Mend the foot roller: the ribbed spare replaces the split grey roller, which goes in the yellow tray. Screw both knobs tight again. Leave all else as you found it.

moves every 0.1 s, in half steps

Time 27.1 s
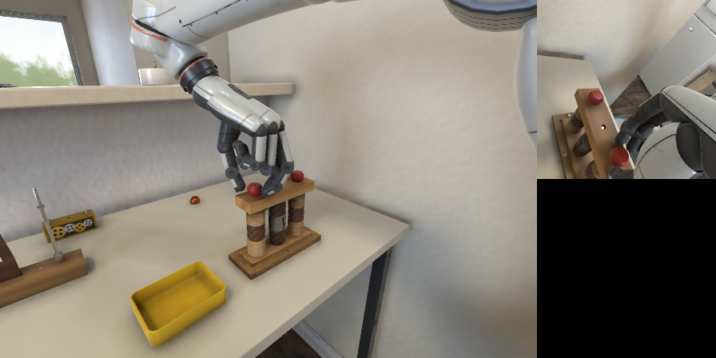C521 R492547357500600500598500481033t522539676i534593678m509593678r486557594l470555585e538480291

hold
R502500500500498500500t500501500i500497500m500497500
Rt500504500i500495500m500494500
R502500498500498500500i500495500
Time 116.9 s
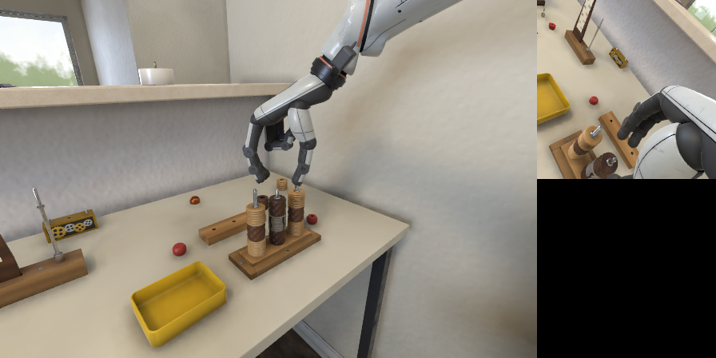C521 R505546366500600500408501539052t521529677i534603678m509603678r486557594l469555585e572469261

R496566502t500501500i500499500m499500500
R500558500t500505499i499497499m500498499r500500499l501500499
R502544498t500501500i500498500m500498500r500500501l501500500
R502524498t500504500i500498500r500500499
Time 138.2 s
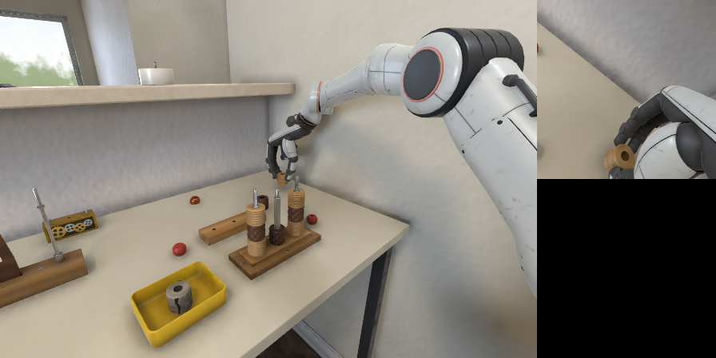C521 R512576451500600500433500574029t521540677i534589679m508591678r486557587l470557578e558500330

R494426438500490500500r500501496l500501497
R491432418500488500500t502517496r500501496l500501497
R492442406498486500500t503519495i498488496m500493497r499501496l500501497
R489450399498486500500t503521494i497487496m499492497r499501496l500501497
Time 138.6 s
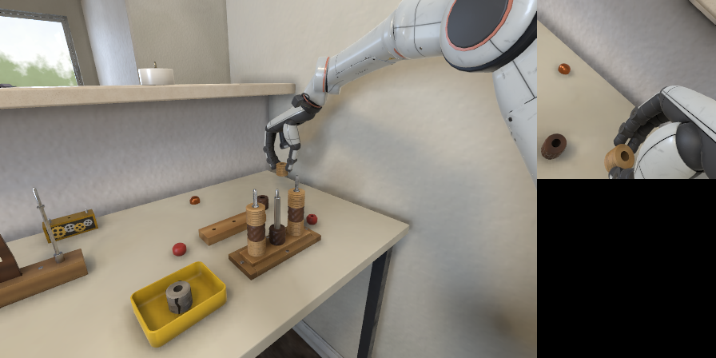C521 R510562433500600501427499568028t521540677i535588678m509590677r486558582l470558574e560487316

R489456399498484500500
R489456397498484500500r500502498l500501498
R491456396496484499500
R491456396496482499500
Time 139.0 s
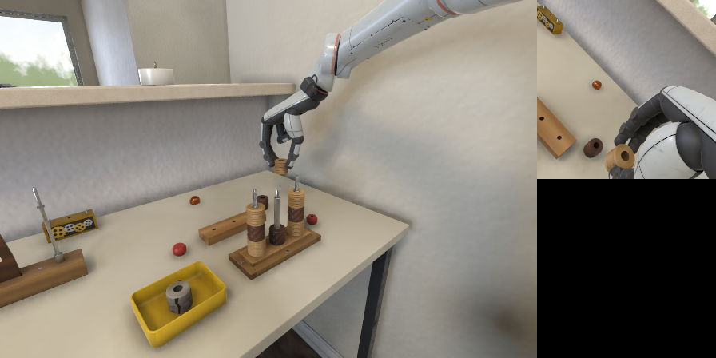C521 R508553411500600502419499559028t521540676i534589679m508590677r486560580l469560572e563476298

R489458401496482501500
R489458399496484501500
R491458396496484499500
R491458396496484499500
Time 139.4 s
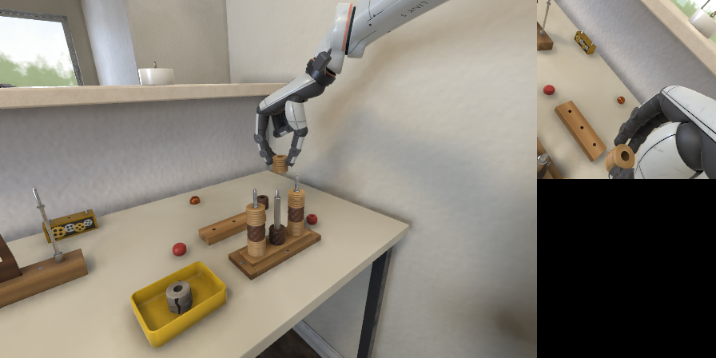C521 R507545392500600501413499550028t521540676i534589679m508590677r486560580l469560572e566471280

R489460399496486501500
R491474400496488501500
R492490404496488501500
R493512432
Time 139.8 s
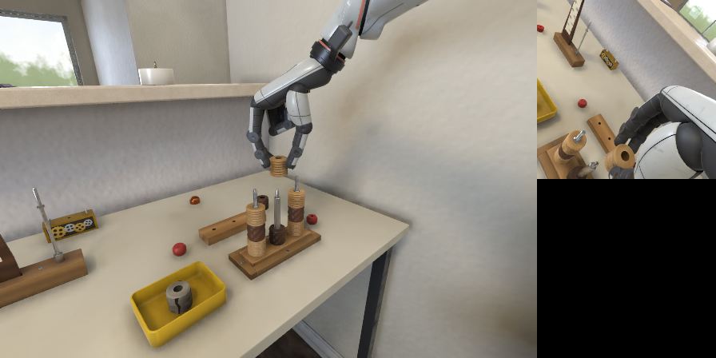C521 R504539369499600501409499541028t521540676i534589679m508590677r486560580l469560572e571469264

R498526466498496498500
R498524486498496498500
R499512494
hold
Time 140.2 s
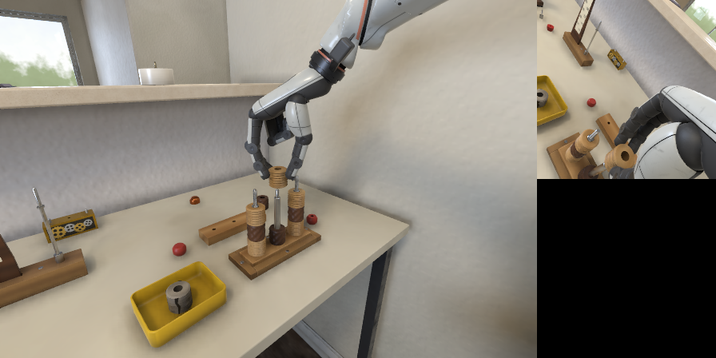C521 R504544366500600501408500539028t521540676i534589679m508590677r486560580l469560572e572469261

R502500500498500500500
hold
hold
R500500500498500502500
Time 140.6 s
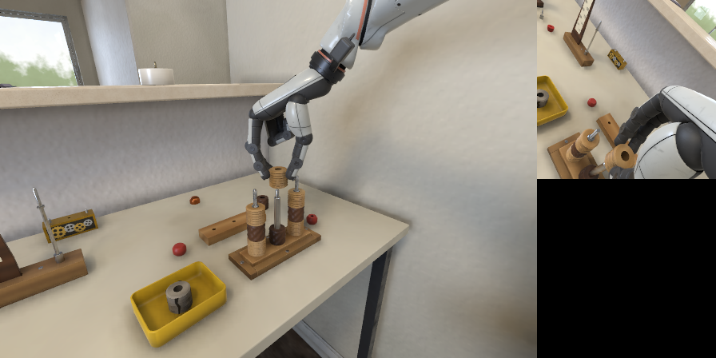C521 R504544366500600500408500539028t521540676i534589679m508590677r486560580l469560572e572469261

R498502500497500504500
R500506500
R500508500
R500510498500500502500
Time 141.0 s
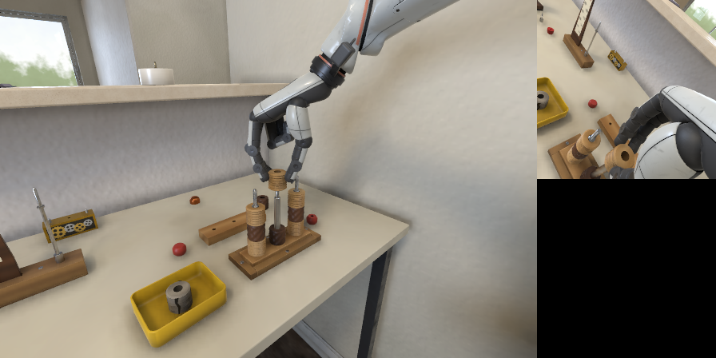C521 R504545366498600498408499539028t521540676i534589679m508590677r486560580l469560572e571469262

R500514498
R502516500
R502518500
R502518500
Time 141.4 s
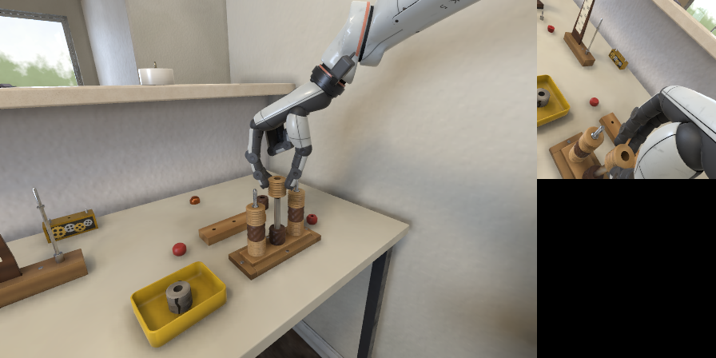C521 R504549366498600498408499539028t521540676i534589679m508590677r486560580l469560572e571469263

R500518500
R500526500
R500536498
R502544500
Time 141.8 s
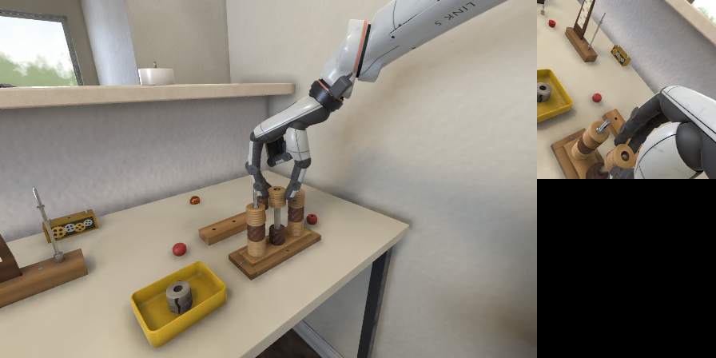C521 R503555366498600498408499539028t521540676i534589679m508590677r486560580l469560572e571469264

R502550500
R500552500
R500548500
R502534500
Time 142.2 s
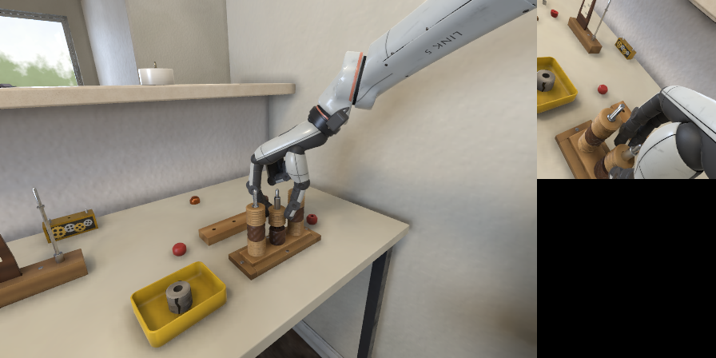C521 R504567366498600498408499539028t521540676i534589679m508590677r486560580l469560572e570469267

R502524500
R502510500
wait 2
Rt502511498i499493498m500496499
R500500498t500500501i500499500m500499500
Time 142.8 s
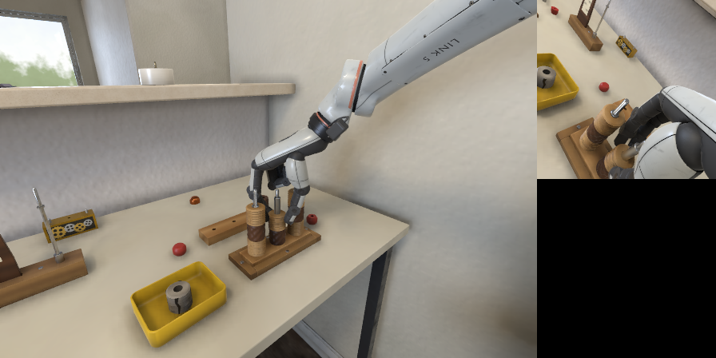C521 R504569366498600498408498539029t521539677i534589679m508590678r486560580l469560572e569469268

Rt500499500i500501500m500501500
R500498500t500499500i500502500m500502500
R502486500t500499499i500503500m500503500
R502470500t500498500i500503500m500503500
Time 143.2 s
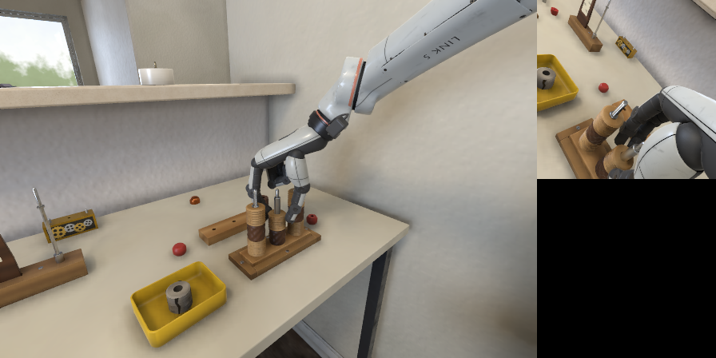C521 R504567366498600498408498539034t521537677i534592679m508593678r486560580l469560572e570469267

R502448498t500493500i500510500m500507500r500500504l501498504
R502432498t500495500r500498505l500498504
R500412498t501498499i500506499r500496506l501497508
R502404504r500498508l500499505
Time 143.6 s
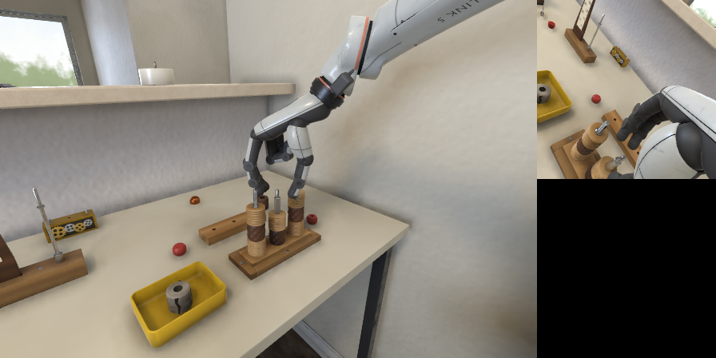C521 R504551366497600499408498539046t521533676i534600678m508599678r486557586l469557578e571469263

R511412521t500501500m501501500l500500505
R520430544r500501505l500500502
R531468569500500498500r500500503l501500502
R539502586r500500503l501500502
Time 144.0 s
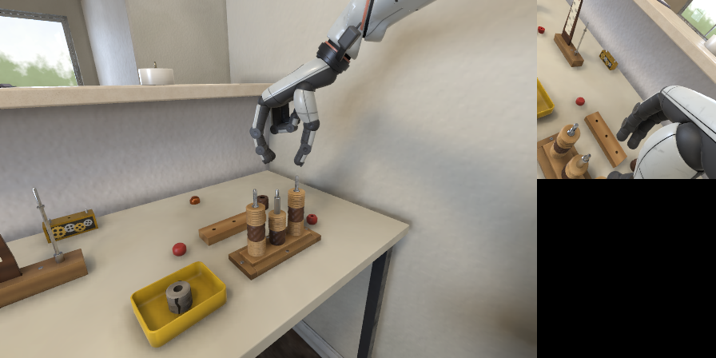C521 R509539377498600499408499539046t521533677i534601678m509600678r486557592l469557582e570469268

R542526591l501500502
R542534591l500499502
R542540587502500498500
R541546585l500499501
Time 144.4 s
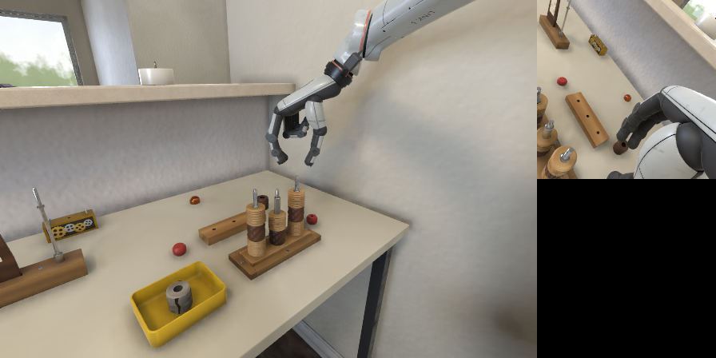C521 R517547397499600498408500539046t521533677i534601678m509600678r486557594l469556584e567472286

R536558576
R531570565
R525580549
R517582534504502499500
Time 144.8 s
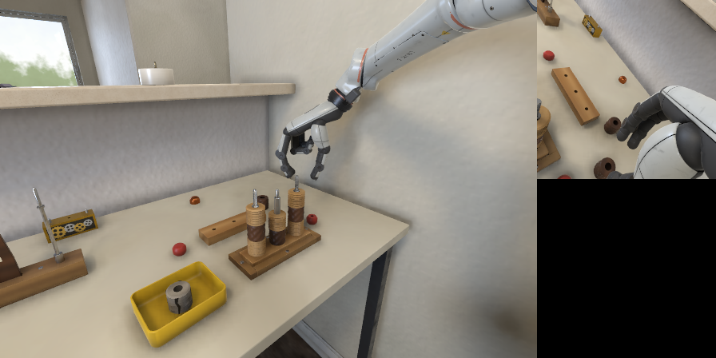C521 R523563410499600498408500539046t521533677i534601678m509600678r486557594l469555585e567477301

R508570517
R505554505504500498500
R502528500
hold
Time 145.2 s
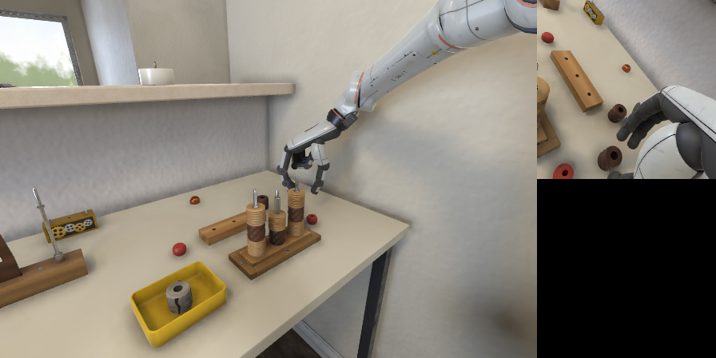C521 R524572412500600499408501539046t521533677i534601678m509600678r486557594l469555585e567480305

hold
hold
hold
R488520504
R479544507
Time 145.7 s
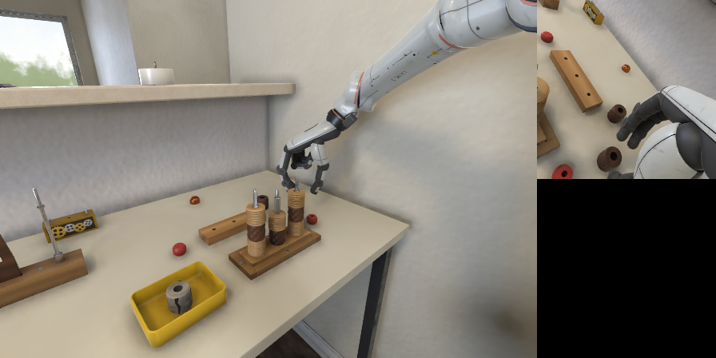C521 R523574412500600500408500539046t521533677i534601678m509600678r486557594l469555585e566480306

R484554504
R496546501
R502526498502500502500
hold
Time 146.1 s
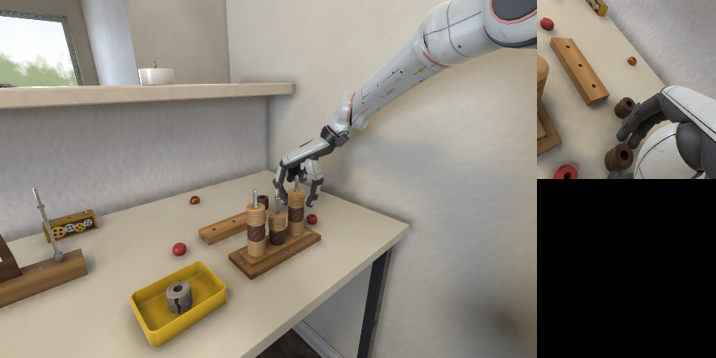C521 R521584413500600500408500539046t521533677i534601678m509600678r486557594l469555585e565482310

hold
hold
Rt500503500i500498500m500498500
R500498498t500505500i500496500m500495500
hold
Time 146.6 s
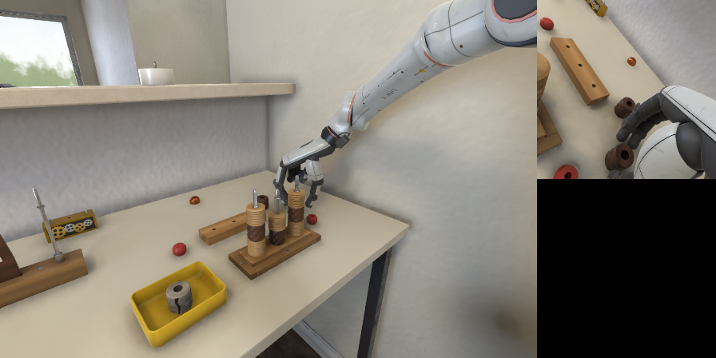C521 R521583413500600500408500539043t521534677i534600678m509599678r486557594l469555585e565482309

Rt500504500i500496500m500495500
Rt500504500i500496500m500495500
Ri500496500m500495500
Rt500499500i500496500m499500500
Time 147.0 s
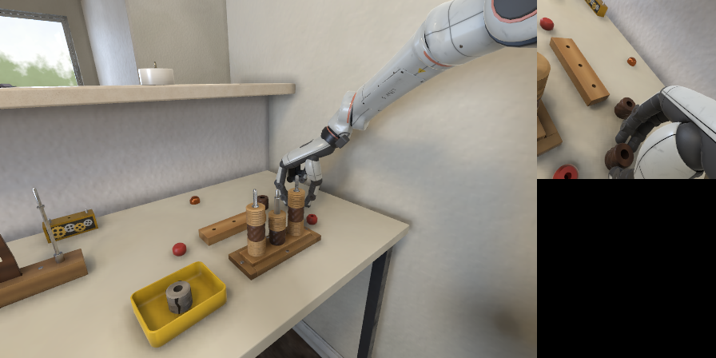C521 R521583413500600500408500539033t521539677i534594678m509593678r486557594l469555585e565482309

Ri500496500m500501500
Rt500504499i499499500m500498499
Rt501513497i499497499m500494498r500500496l501501497
R500494498t501514497m500493498l501501496
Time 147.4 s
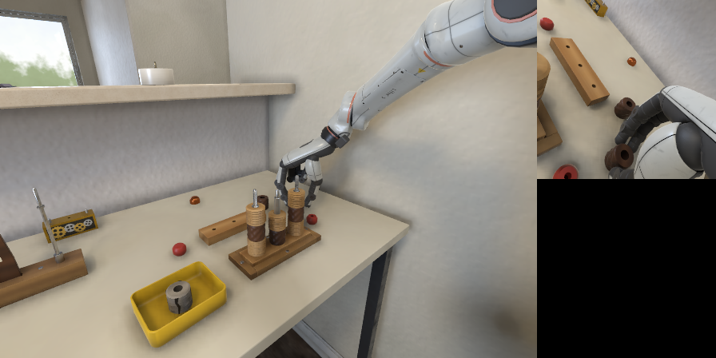C521 R521583413500600500408500539031t521540676i534592678m509592678r486557593l470556584e565482309

R500474498t501510498m500495499r500500496
R500448498t501511497i499495498m500494498r500500496l501501496
R502422498t501513497i499494498m499493497r500500496
R501408496r500500496l501501497
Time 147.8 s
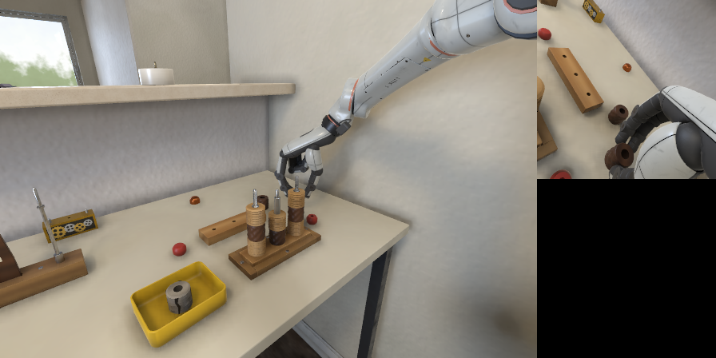C521 R521574413500600500408500539029t521541676i534592677m509591678r486557588l470557579e566480306

R497402490t501514497i499493499m500492498r500501496l500501497
R493404481t501516496i499492498m500492497r500501496l500501497
R487408465t501518495i499491498m500491497r499501496l500501497
R483416450r499501496l500501497
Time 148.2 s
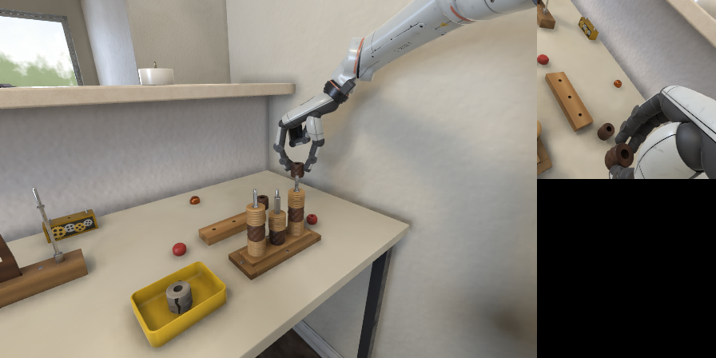C521 R520553409500600501408499539029t521541676i534592678m509591678r486558583l470558575e566476299

R477432434
R472446423r500502498l500501498
R469460413
R468470409
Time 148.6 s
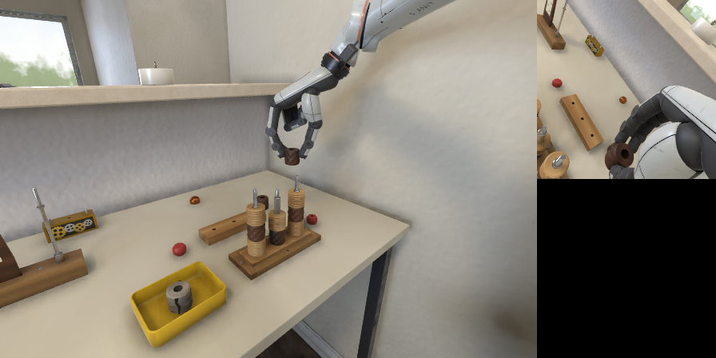C521 R514541393500600501408499539029t521542676i534592678m509591678r486560580l469560572e567471283

R466478408r499502499
R466484408
R469498413
R472512423
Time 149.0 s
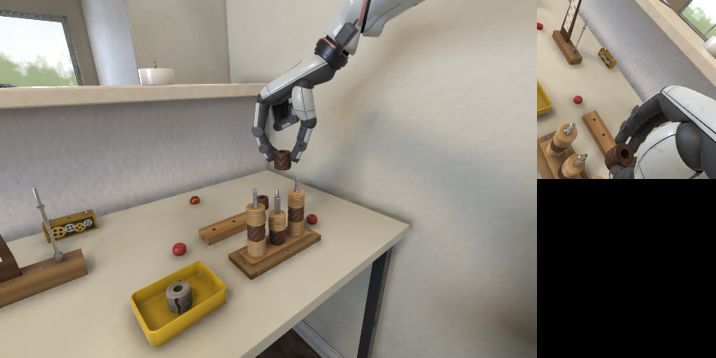C521 R507538373500600501408500539029t521542676i534592678m509591678r485561579l469560572e570469266

R483524450
R493530475
R497522492
R500512498
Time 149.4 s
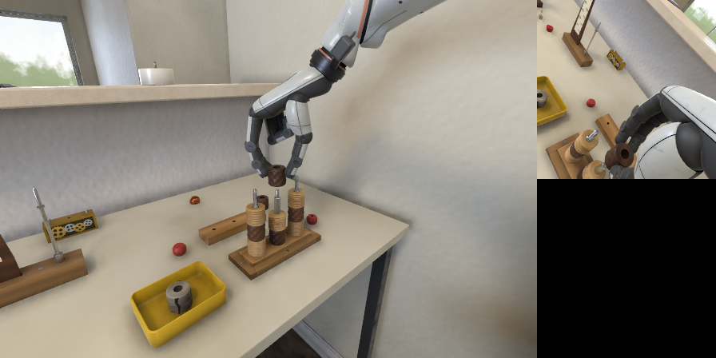C521 R504543366500600501408500539029t521542676i534592678m509591678r485561579l469560572e572469261

hold
hold
hold
hold
R502500500
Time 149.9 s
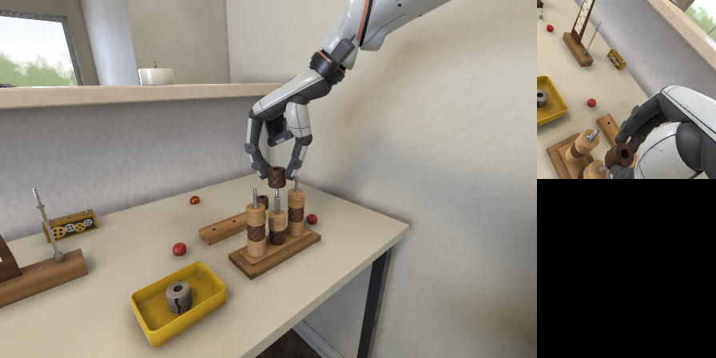C521 R504544366500600500408500539029t521542676i534592678m509591678r485561579l469560572e572469261

R502502500
R502506500500500502500
R502508500
R502512500
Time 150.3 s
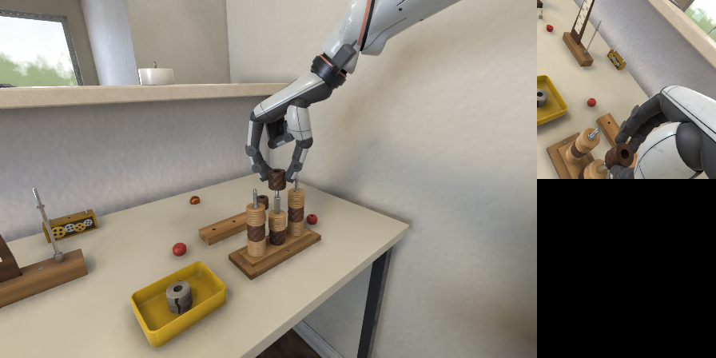C521 R504545366499600500408499539029t521542676i534592678m509591678r485561579l469560572e572469261

R502516498
R502520498
R500518500
R500520500
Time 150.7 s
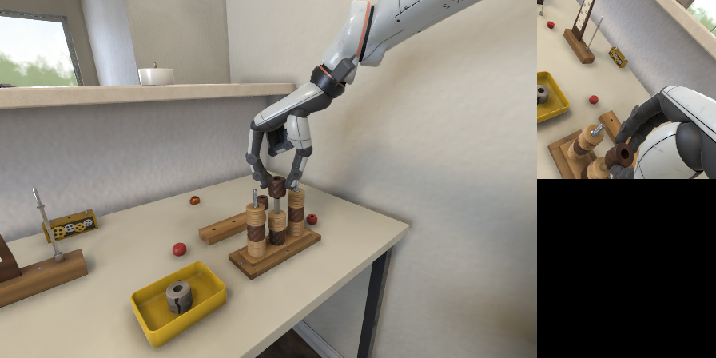C521 R504549366499600500408499539029t521542676i534592678m509591678r485561579l469560572e572469262

R502522498
R502534500
R500542500
R500540500
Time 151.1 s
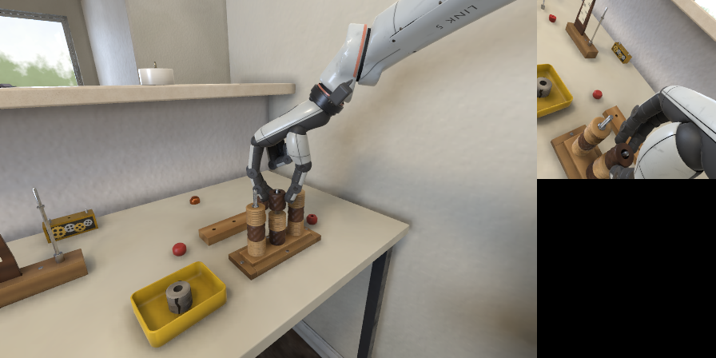C521 R504558366499600500408499539028t521542676i534592678m509591678r485561579l469560572e571469263

R502526500502500500500
R502514498
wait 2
R500500500t501513496i499493498m500493497
R500498500t500505499i499498499m500498499
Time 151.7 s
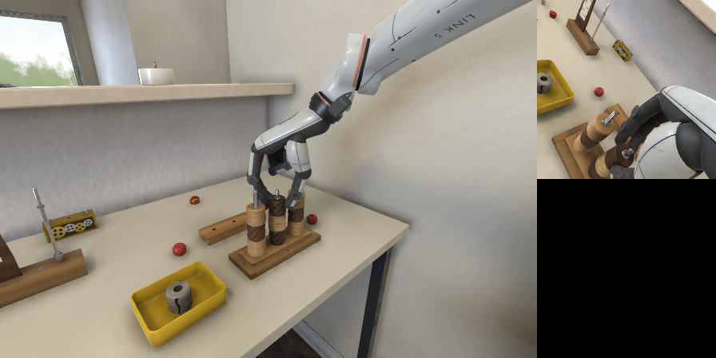C521 R504560366499600501408499539029t521541676i534592678m509591678r485561579l469560572e571469263

Rt500499500i500501500m500501500
R502496500t500499500i500502500
R502484500t500499500i500502500m500502500
R502470500t500498500i500502500m500502500
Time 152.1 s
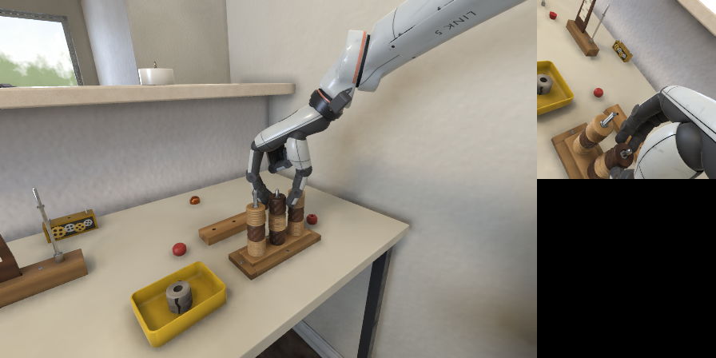C521 R504558366499600501408499539033t521539676i534594678m509593678r485561579l469560572e571469263

R500450498t500495500i500505500m500507500r500499502l500499502
R498434500t500489500i500510500m500511500
R485430512500504500500t500487500i500512500m500513500r500497508l500498506
R469440524498510500500r500498506l501497508
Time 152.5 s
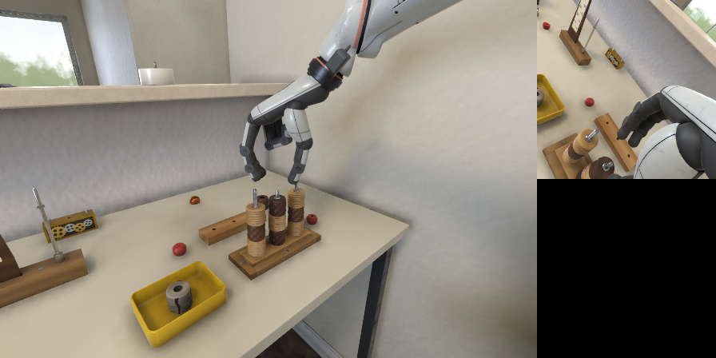C521 R503546367499600502408499540053t521529676i534604678m509604678r486559583l468559575e572469262

R447476541498516500500r501496506l501498505
R431510555500522500500r501498505l501500502
R427538560500528500500l501500502
R432552555500530502500r500500503
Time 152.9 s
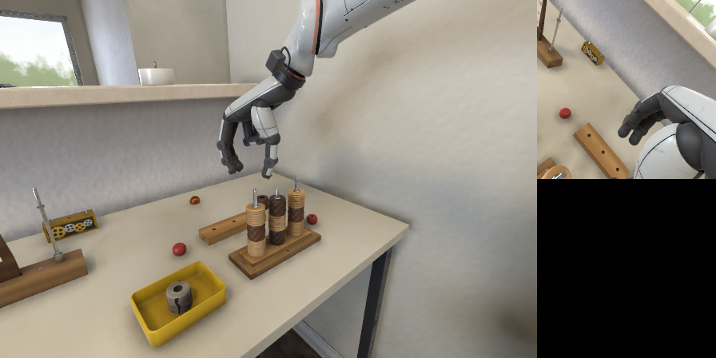C521 R489546378500600499416501554062t521525676i534608678m509608678r487556590l469557581e566470273

R445570543502530502500r499501502l500500502
R458582534502530502500r499501502l500500502
R473590522502528502500
R485590512504524501500r500501502
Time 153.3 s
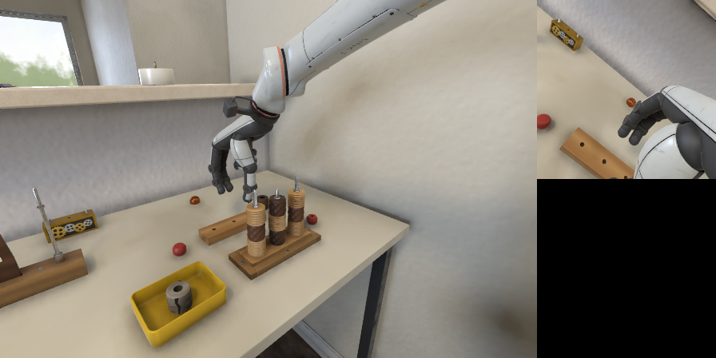C521 R479566386500600498432502573062t521524676i534608678m509608678r486557593l469557583e559472282

R494574503504518501500l501499501
R500554500502510502500
R502528498502504502500
R502510498502502500500
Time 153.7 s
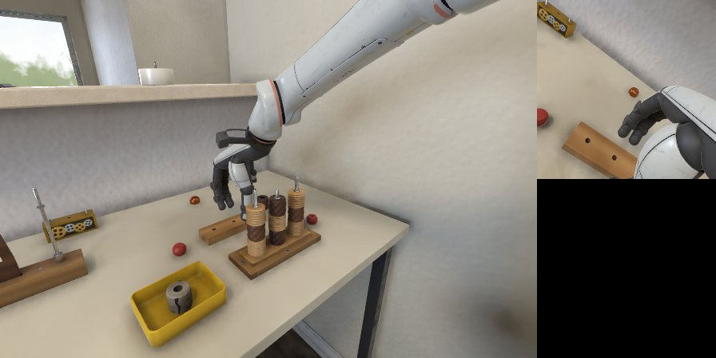C521 R478576386500600499437500578062t521524676i534608678m509608678r486557594l470556584e557473285

hold
hold
hold
hold
R495520509
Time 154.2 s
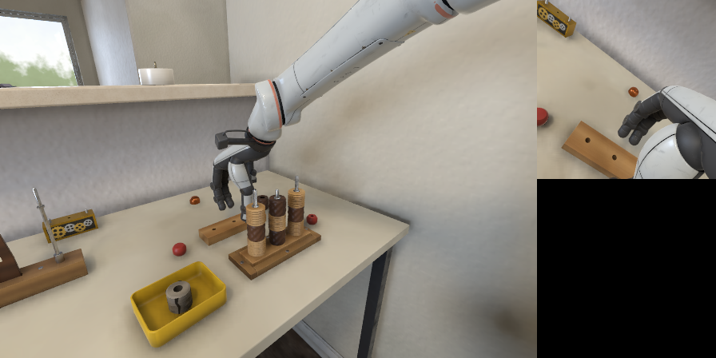C521 R478576387500600500437500578062t521524676i534608678m509608678r486557594l470556584e557473284

R490542517500498500500
R494550513
R501542504
R502524498
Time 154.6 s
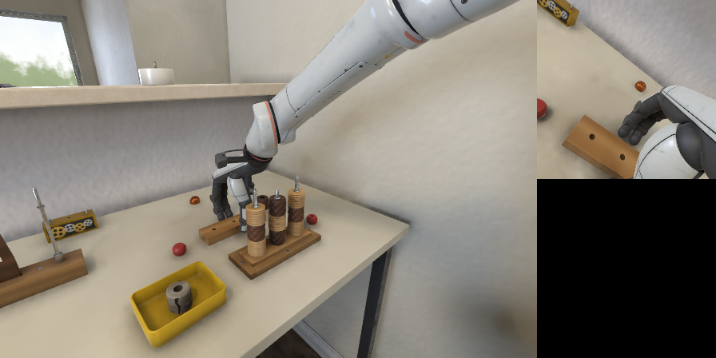C521 R477585389500600499436501577062t521524676i534608678m509608678r486557594l470556584e553475290

hold
hold
hold
Rt501503500i499498500m500498500
Rt501505500i499496500m500495500
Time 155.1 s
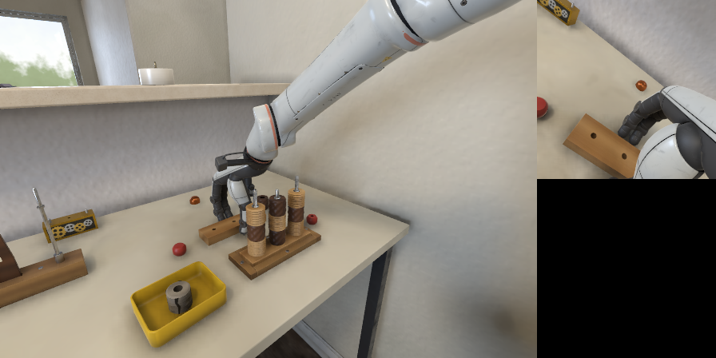C521 R477586389500600500436500577060t521526676i534607678m509607678r486557594l470556584e553475290

Ri500496500
Rt500504500i500496500m500495500
Rt500503500i500496500m500495500
Rt500503500i500496500m500495500
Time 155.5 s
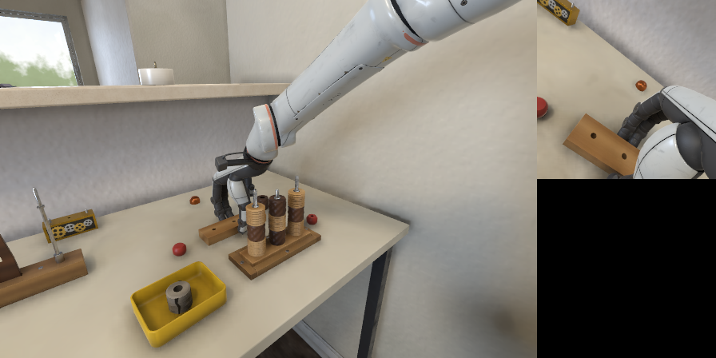C521 R477586389500600500436500577049t522531676i534601678m509601678r486557594l470556584e553475290

Rt500503500i500496500m500495500
Rt500499500i500496500m500501500
Rt500501500i500501500m500499500
Rt500508499i500498500m500496499r500500498l500500499
Rt501517497i499495499m500492498r500500496l500500496
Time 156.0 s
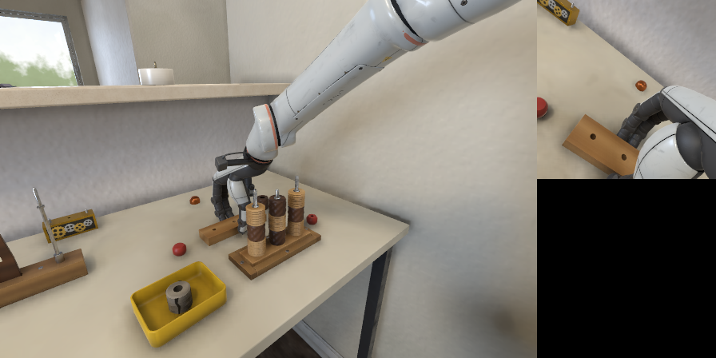C521 R477586389500600500436500577048t522531677i534600678m509599678r486557594l470556584e553475290

Rt501520496i499491498m500490497r500500496l501501496
R502494500r500500496l501501496
R502474500t501520496i499490498m499489497r500500496l501501496
R502446498r500500496
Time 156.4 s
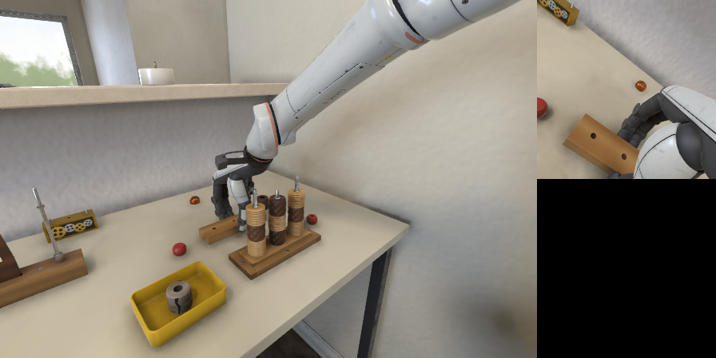C521 R477586389500600500436500577045t522533676i534599678m509599678r486557589l470557580e554475290

R502420498r500501496l500501497
R505406495r500501496l500501497
R511400491
R520400483r499501496l500501497
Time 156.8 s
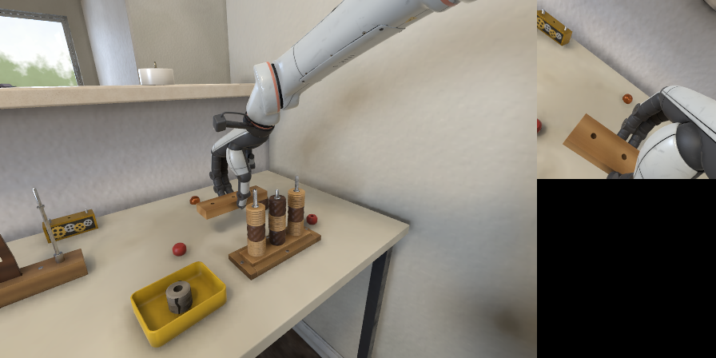C521 R478566388500600500436500577045t522532677i533599678m508598678r486558584l470558575e558472283

R533406474
R544414466
R555428457r500502498l500501499
R564442449
